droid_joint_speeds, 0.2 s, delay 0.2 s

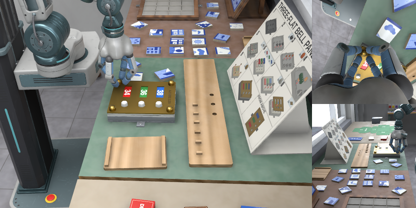R joints 91 -83 -16 145 0 51 15, 263 -193 56, 0 0 -100, 93 -38 0, 25, tips 0 -22 157, 22 0 157, 0 22 157, -22 0 158. Torso joints 498. Base. Camera 381 -1247 725, 0 81 -59, 100 -2 -3

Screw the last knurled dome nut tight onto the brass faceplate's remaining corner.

[0.00, 0.01, 0.02, -0.01, -0.01, 0.00, -2.24, 0.84, 0.000, 0.000, 0.000, 0.000, 0.000, 0.000, 0.000, 0.000, 0.000, 0.000, 0.000, 0.000, 0.000, 0.000, 0.000, 0.00]
